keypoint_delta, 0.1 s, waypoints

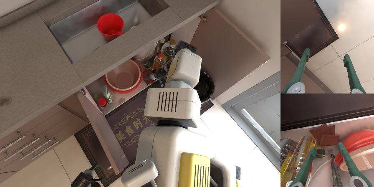R 102 1407 643, -26 89 37, -81 1 -58, 81. L -289 1232 -140, 0 100 0, -16 0 -99, 124. Camera 1597, 1 95 32, 100 -1 0

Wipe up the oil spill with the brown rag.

R499519501500501498500499498 L499519500500500500500500500
